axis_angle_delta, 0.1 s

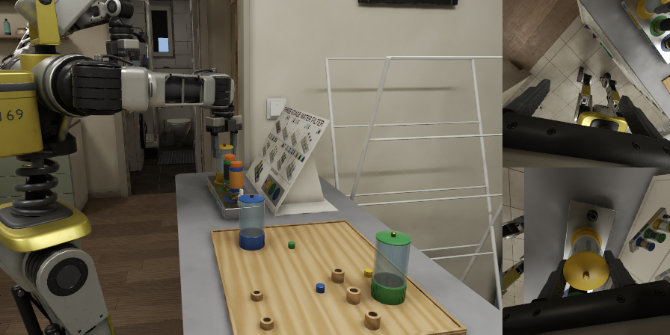R 556 1 131, 0 0 -100, 99 -11 0, 57. L 320 180 361, 0 0 -100, 0 -100 0, 110. Base. Camera -294 -958 414, 69 68 -25, 70 -71 0

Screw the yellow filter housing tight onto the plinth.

right position: 0.0 0.0 0.0; rotation: 0.00 0.00 -1.00 29.3; gripper: 5.0
left position: 0.0 0.0 0.0
